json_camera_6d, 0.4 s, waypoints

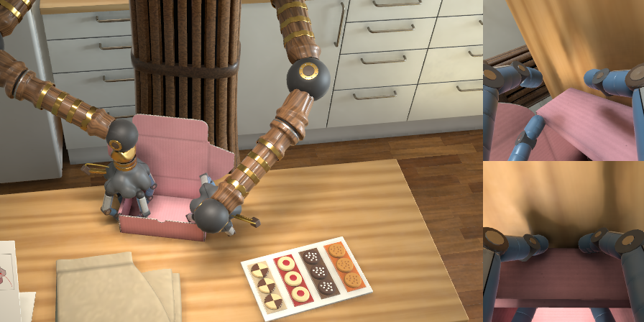R -308 133 1947, -3 70 71, 76 -44 47, 58, tips 0 -39 179, 39 0 179, -1 39 179, -38 0 178. L -64 113 1919, 2 -6 100, 44 90 4, 75, tips 0 47 179, 48 0 179, 2 -47 179, -48 0 179. Base. Camera 2365, 5 -70 -71
{"right": {"position": [-0.308, 0.133, 1.947], "rotation": [-0.644, -0.561, 0.520, 0.764, -0.444, 0.468], "gripper": 0.058, "thumb": [0.000, -0.039, 0.179], "index": [0.039, 0.000, 0.179], "middle": [-0.001, 0.039, 0.179], "ring": [-0.038, 0.000, 0.178]}, "left": {"position": [-0.064, 0.113, 1.919], "rotation": [0.898, -0.438, -0.047, 0.440, 0.897, 0.040], "gripper": 0.075, "thumb": [0.000, 0.047, 0.179], "index": [0.048, 0.000, 0.179], "middle": [0.002, -0.047, 0.179], "ring": [-0.048, 0.000, 0.179]}, "base": [0.000, 0.000, 0.000]}

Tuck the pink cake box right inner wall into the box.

{"right": {"position": [-0.311, 0.140, 1.955], "rotation": [-0.648, -0.568, 0.508, 0.760, -0.432, 0.486], "gripper": 0.061, "thumb": [0.000, -0.039, 0.178], "index": [0.039, 0.000, 0.179], "middle": [0.005, 0.042, 0.181], "ring": [-0.051, 0.001, 0.182]}, "left": {"position": [-0.065, 0.116, 1.929], "rotation": [0.862, -0.507, -0.012, 0.507, 0.862, -0.020], "gripper": 0.076, "thumb": [0.000, 0.047, 0.179], "index": [0.048, 0.000, 0.179], "middle": [-0.001, -0.048, 0.179], "ring": [-0.042, 0.002, 0.177]}, "base": [0.000, 0.000, 0.000]}
